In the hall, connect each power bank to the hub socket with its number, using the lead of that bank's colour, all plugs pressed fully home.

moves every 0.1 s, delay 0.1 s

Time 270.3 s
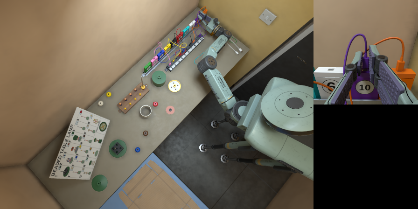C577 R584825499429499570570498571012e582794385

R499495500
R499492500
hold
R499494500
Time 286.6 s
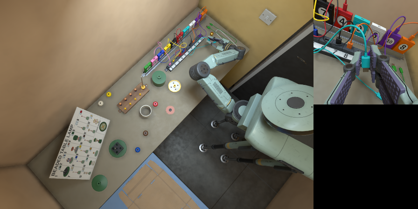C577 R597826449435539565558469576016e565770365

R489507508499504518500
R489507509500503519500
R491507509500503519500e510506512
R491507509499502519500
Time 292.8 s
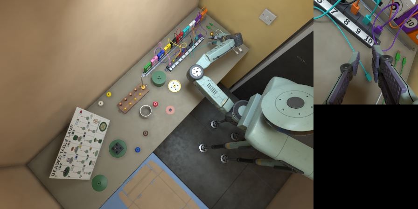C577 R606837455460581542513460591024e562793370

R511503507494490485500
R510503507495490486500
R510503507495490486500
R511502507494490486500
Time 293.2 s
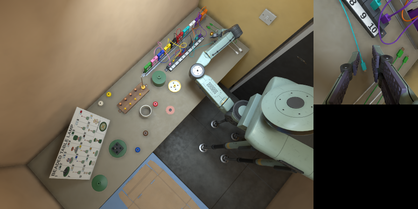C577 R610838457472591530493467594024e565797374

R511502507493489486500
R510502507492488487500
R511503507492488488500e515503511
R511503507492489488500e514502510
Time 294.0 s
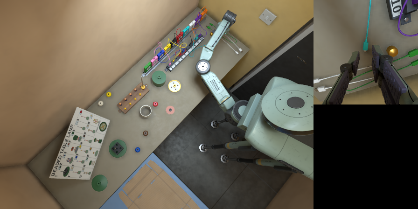C577 R619839463501600503456498590024e577801383

hold
hold
R492516498501508500500
R485532497500515500500
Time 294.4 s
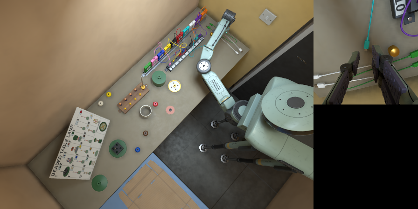C577 R618842463503600502458500591024e578803383

R488534498500511500500
R497523499
R500515499
R500508500
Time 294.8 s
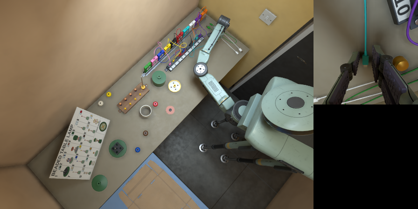C577 R615853462503600502467500594024e575810381

R500505500e499498500
R500503500
R500502500
hold
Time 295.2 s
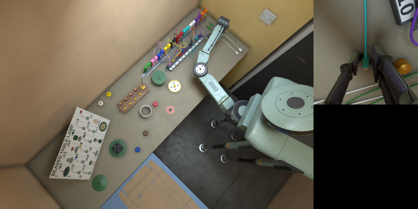C577 R615855462503600502467499594024e575809381

R500502500500500500476
hold
hold
hold
hold
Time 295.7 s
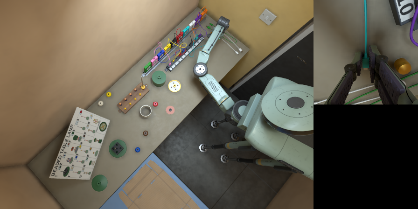C577 R615855462503600502467499594013e575810381

hold
hold
hold
hold
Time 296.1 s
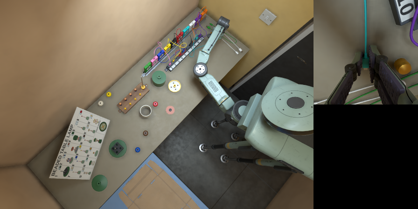C577 R615855462503600502467499594012e575810381

hold
R500492500
R500482500
R500472500
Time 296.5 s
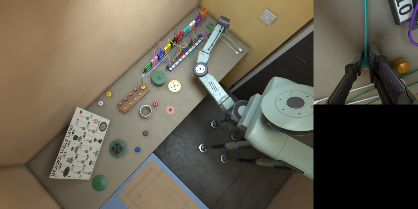C577 R615851462503600502467499594012e575808381

R501466499500501501500
R501465497504505505500
R501466496508509509500e493471495
R501466494510510512500e490463491
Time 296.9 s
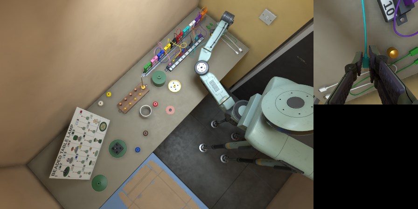C577 R615836461496600508474491596012e574799381

R501466494509511513500e493467491
R500468494508511513500e496475493
R498468494508510513500e496475492
R496467494508510513500e496465488
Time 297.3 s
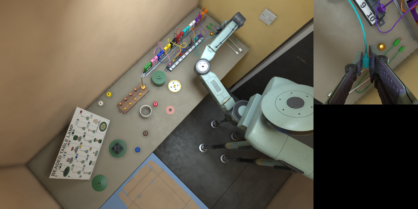C577 R615823459481596522491476597012e572788378

R494467494507510514500e497463486
R491468494507509515500e497470486
R488469495506509515500e496476486
R484470495506509515500e494482486
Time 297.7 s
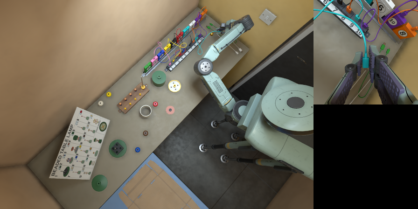C577 R612809456465586537512465593012e570774372

R482471494506509516500e492486485
R478477493505508516500
R474483493505508517500
R472497493505507517500
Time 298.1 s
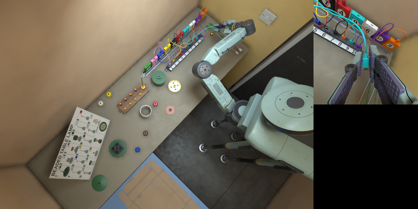C577 R601797453450570551536463586012e565766363

R472510493505507517500
R474519495504507518500e482512486
R477522497504506517500e485517492
R477522502504505517500e490510493
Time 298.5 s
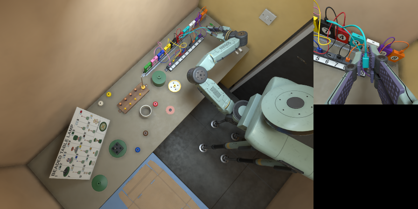C577 R590804451439551561553469579012e557769356

R476520507503504518500
R475517512503504519500e497506500
R476514517503504519500e498511504
R476511520503503518500e501508506
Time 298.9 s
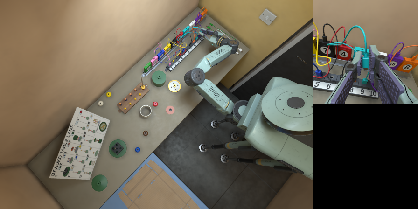C577 R580811455433533566564481575012e556771355

R476510522503503518500e504504508
R476508522503502519500
R477509522503501518500
R481510518502501510500
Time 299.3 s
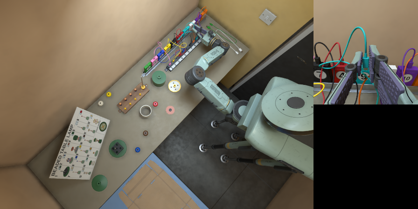C577 R570815464429510570570497572012e557774359

R485511515
R486512513500500500500
R487513513
R490511510
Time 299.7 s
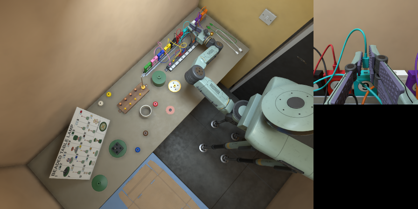C577 R563820471429505570570500571012e558779362

R494509506
R498505502
hold
hold
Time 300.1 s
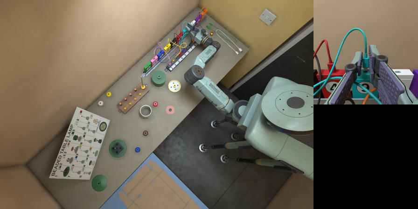C577 R561823473429505570570500571012e558782363

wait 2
R499501500
R499502500500499501500
R500504500
R501506500
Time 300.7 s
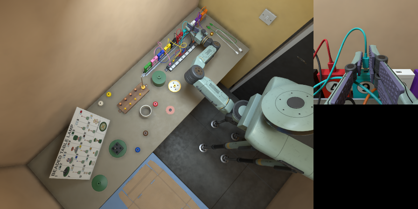C577 R561824473428504569570501572012e558782364

R499505500
R499504499
R499507499499500499500e501500501
R500512499498500498500
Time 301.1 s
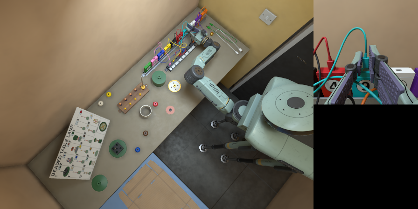C577 R561825473428503570570500572012e558783364

R500515500
R500519500497500497500
R500523500
R500526500495500496500
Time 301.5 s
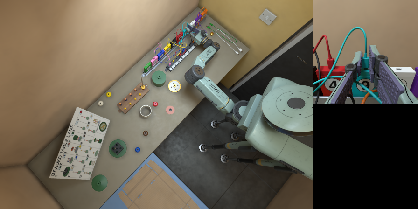C577 R561826473428502569569499572012e559784365

R500526500
hold
hold
R500511500496501498500
R500501500498501499500
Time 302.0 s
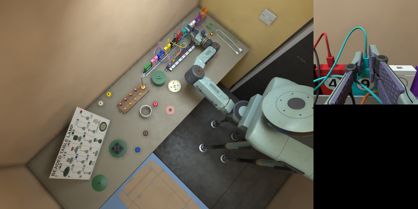C577 R561827473428503569569499572012e559785365

R500499500
hold
hold
R500499499499500501512
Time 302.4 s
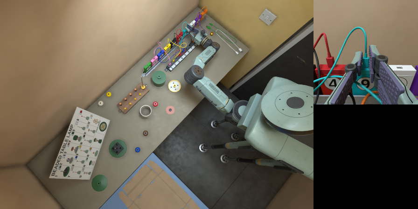C577 R560826473428504570570499572012e558784364

hold
hold
hold
hold
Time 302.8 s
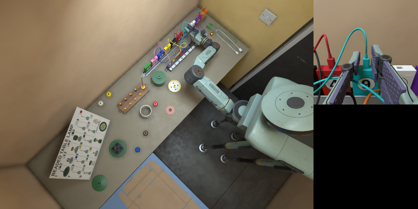C577 R560826473428504570570501572024e558783364

hold
R506499495
R515496486e501494499
R523493478498500496500e500487495
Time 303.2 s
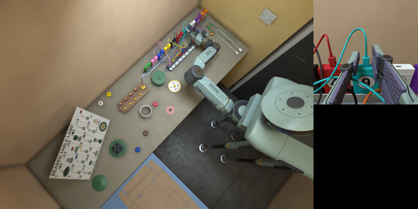C577 R563825470428504570570501572024e558782363

R528490473493500491500e498482490
R531489472490500487500e496481487
R533489473489500485500
R536492476488500485500
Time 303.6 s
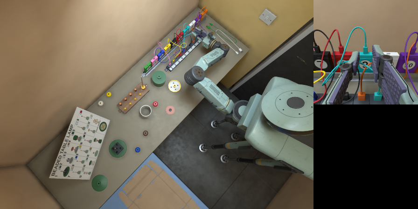C577 R575822460431522569570498571024e557776360

R539496483488499486500
R543500492488499485500
R545505501488500485500e515504520
R544509508488500485500e519508525
